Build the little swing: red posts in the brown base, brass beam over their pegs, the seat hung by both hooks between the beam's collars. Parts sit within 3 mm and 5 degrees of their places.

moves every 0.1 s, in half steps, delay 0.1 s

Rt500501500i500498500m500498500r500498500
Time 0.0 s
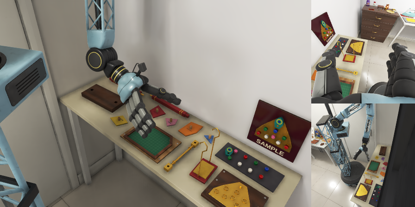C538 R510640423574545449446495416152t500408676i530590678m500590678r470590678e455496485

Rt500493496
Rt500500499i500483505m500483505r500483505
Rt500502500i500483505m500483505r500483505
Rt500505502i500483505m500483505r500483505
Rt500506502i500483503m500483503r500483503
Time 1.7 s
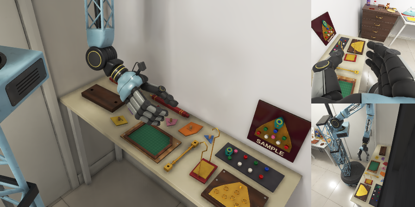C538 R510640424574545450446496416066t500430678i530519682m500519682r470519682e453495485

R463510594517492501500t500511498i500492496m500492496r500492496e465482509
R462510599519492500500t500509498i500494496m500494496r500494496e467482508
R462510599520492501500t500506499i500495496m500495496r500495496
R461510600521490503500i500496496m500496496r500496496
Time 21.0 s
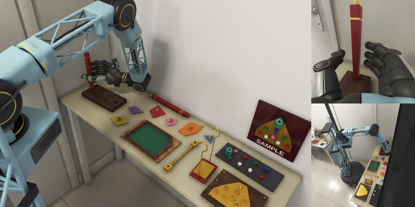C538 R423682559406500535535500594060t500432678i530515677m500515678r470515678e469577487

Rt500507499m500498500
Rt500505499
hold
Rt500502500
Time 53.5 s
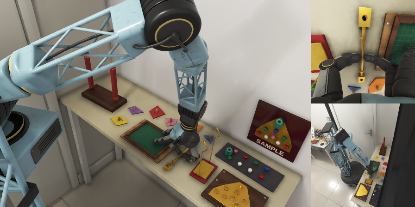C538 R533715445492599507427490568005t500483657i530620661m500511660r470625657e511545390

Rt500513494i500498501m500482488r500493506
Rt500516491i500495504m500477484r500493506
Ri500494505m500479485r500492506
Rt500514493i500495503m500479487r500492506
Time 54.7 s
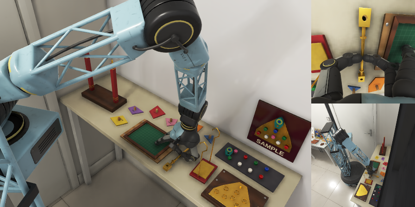C538 R533715445492599508427489568000t500486657i530611667m500509659r470610668e511546389

R500492500t500502500i500504497m500496499r500505497
R498488501m500496498
R498482501t500504499m500495498
R500480500t500505498i500500501m500494497r500499500
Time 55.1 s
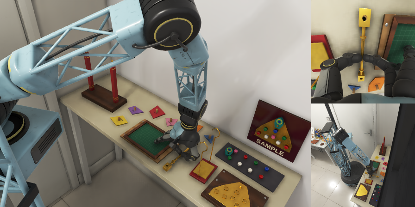C538 R533714445492599507427489568000t500485658i530615665m500509660r470616664e510544389

R500478500t500505497i500499501m500493496r500498501
R500480500t500506496i500498502m500491495
R500482500i500499500r500498501
R499486498t500507496i500499500m500490495r500498502
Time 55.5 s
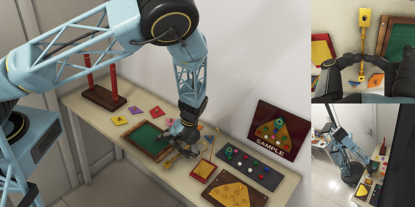C538 R533710445492599507427489568000t500486658i530615665m500509660r470614665e509541388

R499488498m500489494r500498502
Rt500508495i500497502m500488493r500498502
hold
Rt500509494i500496503m500487492r500498501
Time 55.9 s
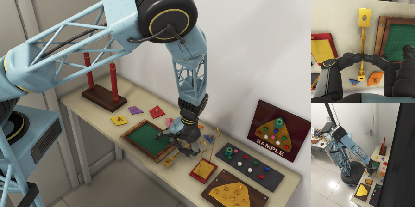C538 R533707445492599507427489568000t500486659i530613666m500508660r470612667e508540387

hold
Rt500510493i500497502m500485491r500498501
Rt500511493r500497501
R496496505500498500500
R481486515500492500500t500512493i500497501m500483490r500497502
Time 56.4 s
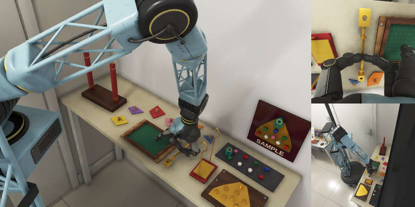C538 R533708445492599507427489568000t500486659i530608669m500508661r470608669e508540387

R464470529500484500500
R445454541500474500500t500513492i500497502m500482488r500498502
R435440550500470500500
R430432553500468500500t500513491i500498502m500481487r500497501
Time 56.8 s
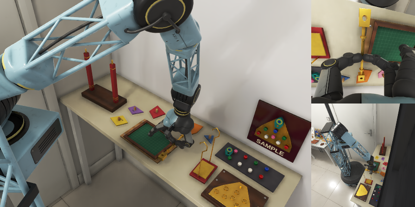C538 R526702450491599506420489559000t500486659i530606670m500508661r470606671e505535390

R430428553500468500500t500514490i500497501m500480486r500497501
R430428553498468501500
R430426553498468501500t500515490i500498501m500479485r500498501
R433424554501470502500
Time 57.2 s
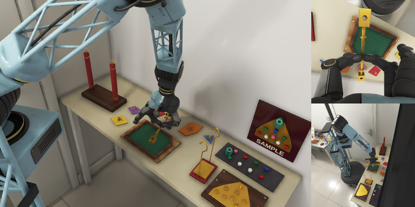C538 R509686462491600504407490536000t500486659i530602672m500508661r470602672e497524395

R433424551501472502500t500516489i500498502m500477484r500497502
R433424551499472503500
R434424556498470501500t500516488i500496502m500476483r500497502
R434424556501470502500
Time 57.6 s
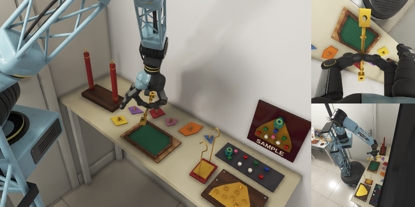C538 R495670473490599501402490515000t500486659i530601674m500508661r470600674e489515397

R434426556501470502500t500517487m500475481r500497501
R432430557499470503500i500498501m500474481
R432432561498470501500e480484518
R431434562500468500500t500518487i500497501r500498501
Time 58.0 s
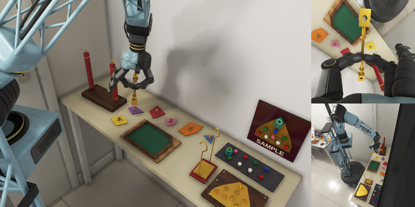C538 R481655485489599499401489493000t500486659i530597675m500508661r470597675e482508400

R432434564501468502500
R430440568501468502500
R426446570499466503500
R426452573498466501500
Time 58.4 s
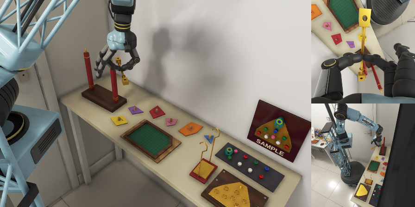C538 R467642499490599497405490470000t500486659i530595676m500508661r470595676e478505406

R425460576500464500500
R426470580501464502500
R427480582501462502500
R427494586500462500500
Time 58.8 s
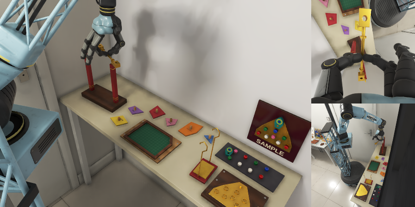C538 R451634515491599494417489446000t500486659i530595676m500508661r470595676e477508418

R428506588500464500500
R433520584500466500500
R445528572503468501500
R461534550503478501500
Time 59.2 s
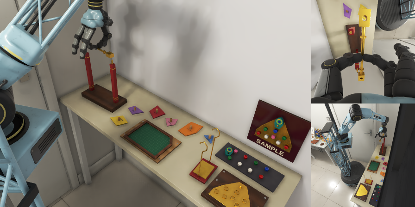C538 R437636533493599491434488426000t500486659i530595676m500508661r470595676e476516438

R477534527503488501500
R492528510e508522519
R499518503
R502508499
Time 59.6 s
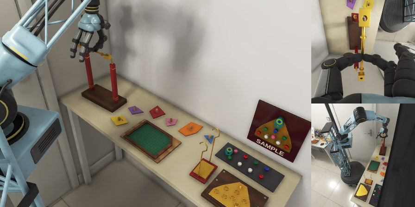C538 R433643538493599491440489421000t500486659i530595676m500508661r470595676e476524448

R502500499500500500500
hold
R500498500
hold
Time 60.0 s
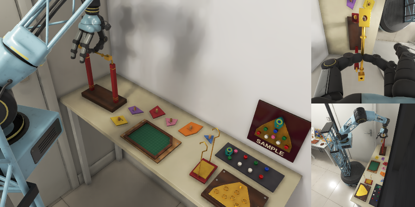C538 R433644538493599491440489421000t500486659i530595676m500508661r470595676e477524448

hold
hold
R508498504
R515498512502498499500
R517500515
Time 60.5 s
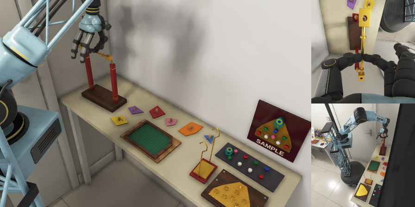C538 R433644539493599491440489421000t500486659i530595676m500508661r470595676e477525448

R515502512
R508506504
R503510501
R500512500
